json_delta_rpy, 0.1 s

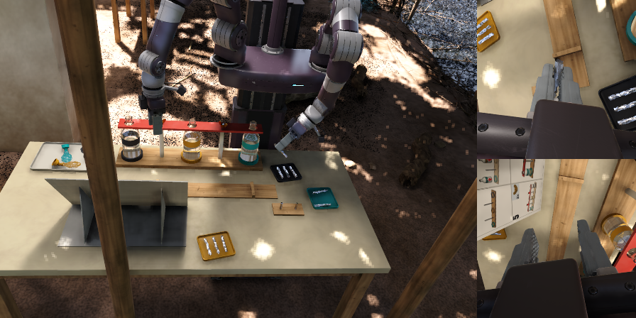R 324 -433 336, 0 0 -100, -94 -33 0, 50. L 251 21 213, 15 -62 -77, -84 33 -43, 10. Base. Camera 1399 -313 1071, -77 12 -62, 8 99 10

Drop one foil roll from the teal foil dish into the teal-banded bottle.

{"left": {"position": {"x": -11.0, "y": -16.4, "z": 10.5}, "rotation": {"roll": -5.2, "pitch": 2.9, "yaw": -0.8}, "grip": 0.08}}
